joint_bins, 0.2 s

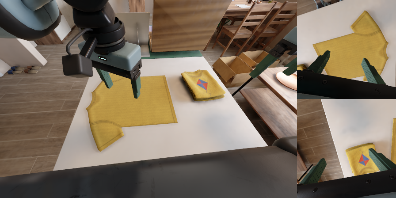R joints 18 116 24 109 117 -90 27, 419 -429 1037, 0 0 -100, 0 100 0, 110. L joints 144 23 -87 110 114 -93 59, 400 48 1034, 0 0 -100, 49 87 0, 82. Torso joints 354. Base. Head -6 54. Camera 205 -7 1245, 58 -6 -81, -10 -100 0

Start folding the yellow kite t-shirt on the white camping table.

128 128 128 128 128 128 128 255 120 137 129 145 120 131 107 176 128 128 128 128 128 128
